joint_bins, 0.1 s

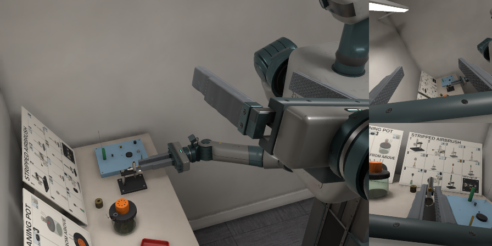R joints -23 1 41 97 -64 42 -104, 424 -490 87, 100 1 -1, 1 -100 0, 19. L joints 102 71 -50 107 -23 65 -42, 419 241 841, 7 -98 -16, -97 -3 -24, 128. Torso joints 843. Base. Camera 629 604 1078, -26 -77 -59, -95 32 0

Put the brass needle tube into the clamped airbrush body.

114 139 119 141 111 109 158 37 128 128 128 128 128 128 128 255 128 128 128 128
